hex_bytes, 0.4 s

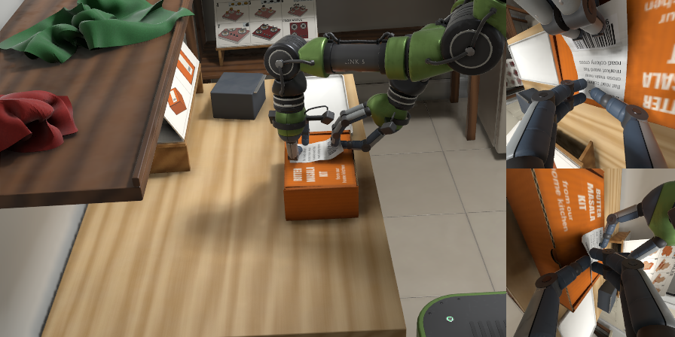R 112 809 1409, -85 53 4, -53 -85 1, 0, tips 0 -7 144, 12 7 146, -12 7 146. L 28 820 1421, 11 85 52, -20 53 -82, 4, tips 0 8 143, 12 -14 147, -12 -13 146. Base. Camera 912, -4 52 85, 100 8 0

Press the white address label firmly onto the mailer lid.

7FA8657F3800800800F858007B58078008508088008508068047FE7FE800800800C6A80084C80B800800800800800800800800800
